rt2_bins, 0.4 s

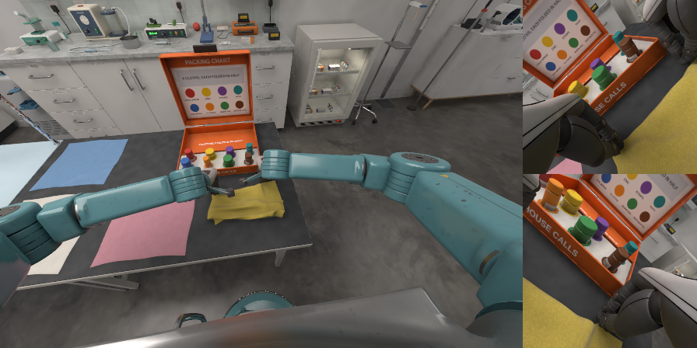R 524 -69 14, 0 0 -100, 100 0 0, 0, tips 15 46 123, 22 49 125, 5 45 124. L 495 102 14, 0 0 -100, -100 0 0, 0, tips 12 -45 123, 21 -46 124, 3 -47 123. Base. Head -8 52. Camera 153 -10 525, 61 -9 -79, -14 -99 0

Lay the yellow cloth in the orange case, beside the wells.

0 128 128 128 128 128 128 254 128 128 128 128 128 128 128 128 128 141 128 128 128 128 128 255 128 128 128 128 128 128 128 128 128 128 128 128 128 128
